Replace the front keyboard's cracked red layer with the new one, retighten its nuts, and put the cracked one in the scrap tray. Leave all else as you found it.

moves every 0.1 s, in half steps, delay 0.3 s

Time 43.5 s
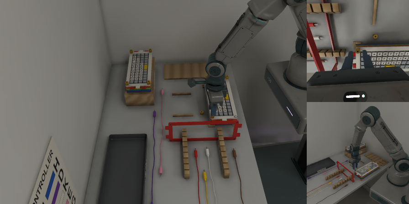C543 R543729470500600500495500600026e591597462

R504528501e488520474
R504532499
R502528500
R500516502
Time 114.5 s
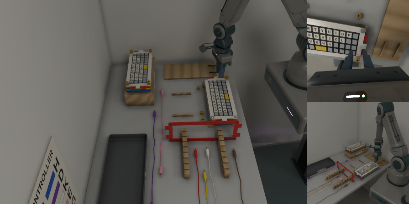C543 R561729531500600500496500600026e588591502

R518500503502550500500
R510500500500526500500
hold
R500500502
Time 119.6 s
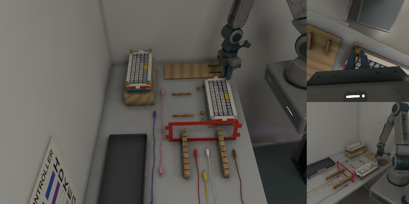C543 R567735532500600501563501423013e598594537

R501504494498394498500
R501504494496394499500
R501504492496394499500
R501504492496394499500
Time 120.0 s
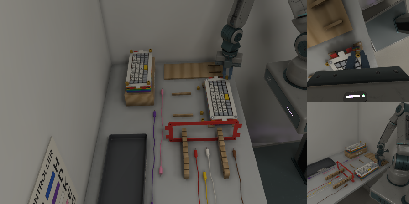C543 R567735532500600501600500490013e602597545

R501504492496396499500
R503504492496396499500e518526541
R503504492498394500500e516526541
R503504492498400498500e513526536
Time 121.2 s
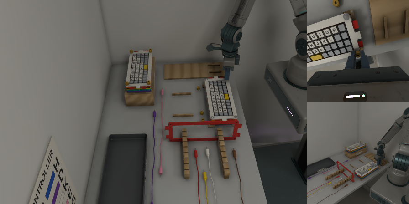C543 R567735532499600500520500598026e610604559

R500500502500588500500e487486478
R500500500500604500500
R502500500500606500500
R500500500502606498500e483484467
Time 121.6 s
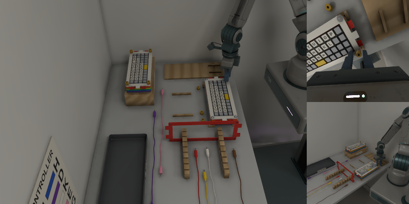C543 R567735532500600500555500584026e608602556

R500500500502606498500
R500500502500606500500
R500498502500606500500
R500498500502606500500
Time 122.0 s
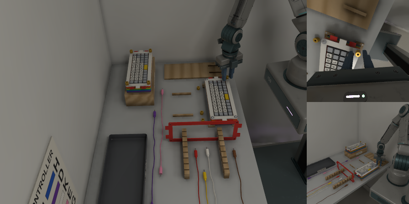C543 R567735532500600500598500520026e604599549

R500500500502606498500
R500500498500606498500e482492469
R498500500500606500500
R500500502502606500500
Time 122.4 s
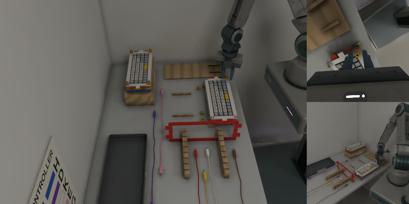C543 R568735532500600500583500445026e600595540

R500498500502604500500
R500498500500604500500
R500500500500606500500
R500500502500606500500
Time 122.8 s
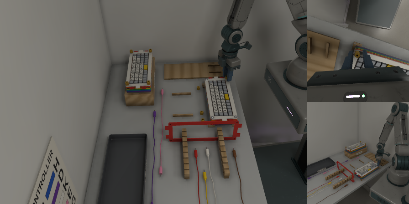C543 R567735531500600500520500402026e596593533

R500500500500604500500
R500500502502604500500e491498480
R500500502502606500500
R500498500500606500500
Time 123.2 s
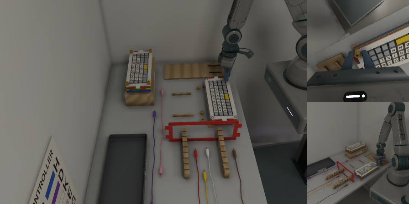C543 R568735532500600500453500412026e594593528

R500498500500606500500
R500500500500604500500
R500500500500604500500
R500500500502606500500
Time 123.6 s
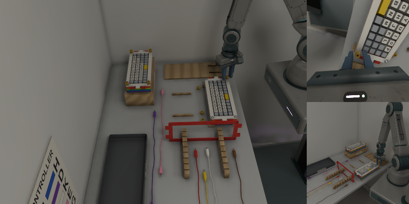C543 R567735532500600500404500471026e592592524

R500500500502606500500
R500500500500604502500
R502500502500604502500
R502500502502604500500
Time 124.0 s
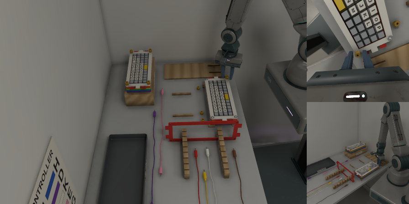C543 R567735531500600500417500556026e589592517

R500500500502604500500
R498500500500606500500
R500500500500606502500e487504476
R500500500502604500500
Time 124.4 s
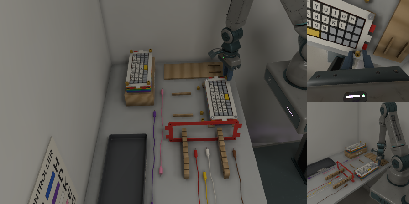C543 R567735532500600500480500598026e586593512

R500498500500598500500
R498498500500562500500e494502485
hold
R502500500500502500500
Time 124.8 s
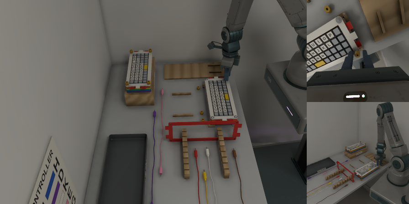C543 R567735531500600500554500584026e583594505

hold
R500500500500498500474
R500500502500494500500
R500500500500482500500
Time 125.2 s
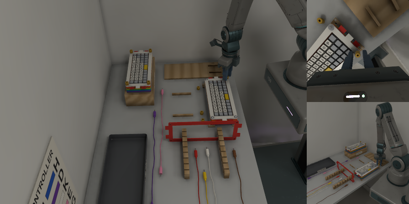C543 R567735531500600500562500578026e583594505

R500500500500448500500
R500500500500414500500
R500500500500396500500
R500500500500394500500
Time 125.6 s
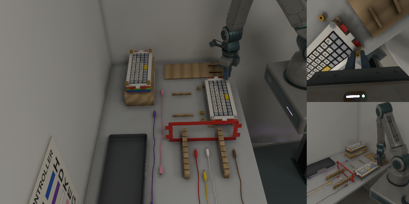C543 R567735531500600500547500588014e584593507

R500500502500394498500
R500500502500394498500
R500500502500396500500
R500500502498396500500
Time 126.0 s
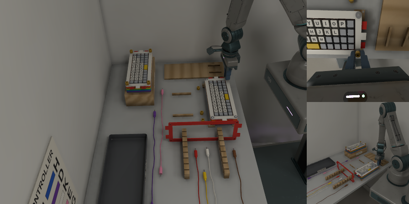C543 R567735531500600500471500596014e587592513

R500500502498394498500
R500500502500394500500
R498500502500396500500
R498500502500396500500
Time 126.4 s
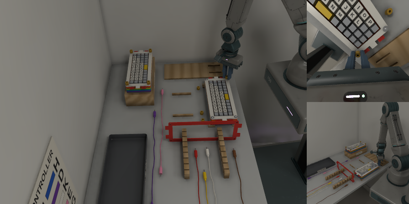C543 R567735532500600500417500556014e589592517

R498500502500394500500
R498500502500394500500
R498500502500394498500e514502530
R498500502500396498500
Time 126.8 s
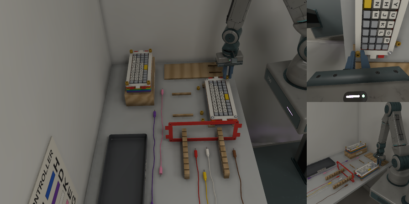C543 R568735532500600500402500481014e591592521

R498500502498396500500
R498500502498394500500
R498500502500394500500
R498500500500394500500
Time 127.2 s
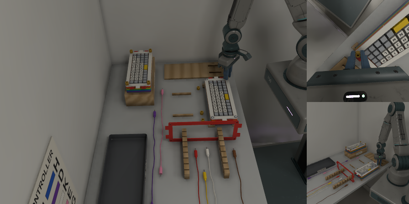C543 R568735532500600500444500417014e594592527

R498500500500394500500
R498500500498394500500
R498500500498396500500
R498500500498396500500
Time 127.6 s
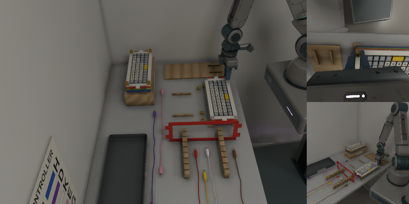C543 R568735532500600500519500402014e597593533

R498502500498394500500
R498502500498394500500
R498502500498394500500
R500502498498394500500e524518544
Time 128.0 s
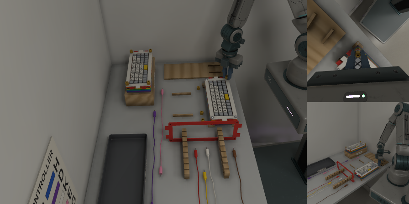C543 R567734532500600500588500453014e601595542

R500502498498394500500
R500502498498394500500
R500502498498394500500
R500502498498394500500
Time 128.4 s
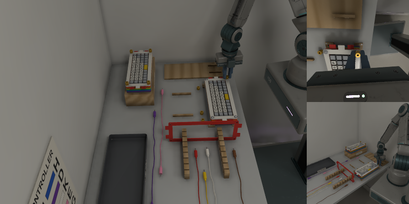C543 R567734532500600501596500529014e606599550

R500502498498394500500e520524541
R500502498496402499500
R500502500496438499500
R500502500498478500500
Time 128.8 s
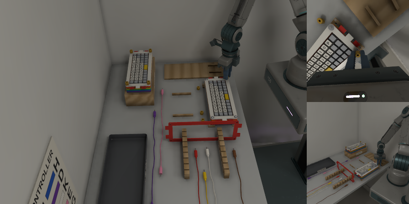C543 R567734533500600501547499588014e609603557

hold
hold
R500502500500506500512
R500502500500518500500
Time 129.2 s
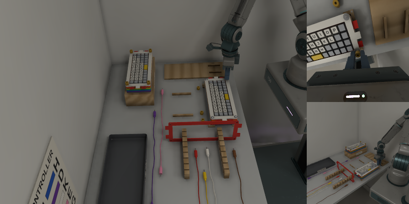C543 R567734533500600500521500598014e611605560

R500502500500554500500
R500500498500588500500
R500498498502604498500e484480469
R500498500502606498500
R500500500500606500500
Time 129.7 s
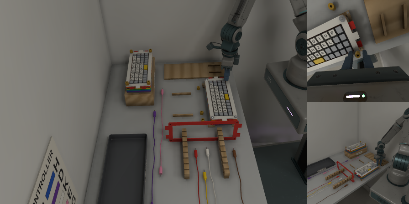C543 R567735533500600500546500589026e609602557

R502500500500606500500
R502500500502606500500e481484467
R500500500502606500500
R500500500500606500500
